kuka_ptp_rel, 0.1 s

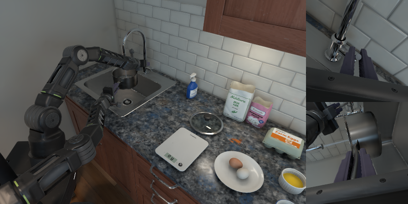R joints -44 107 59 52 -13 -23 24, 297 633 995, 23 97 -10, -2 -10 -99, 15. L joints 61 34 10 74 45 -16 136, 487 873 1022, 44 79 -43, 90 -38 22, 11. Torso joints 582. Camera 504 -433 1687, 1 79 -61, 100 -2 -1

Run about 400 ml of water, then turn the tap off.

R: PTP_REL {A1 0.01, A2 0.01, A3 0.03, A4 0.01, A5 0.03, A6 0.00, A7 -0.07}
R: GRIP(0.2)
L: GRIP(0.0)
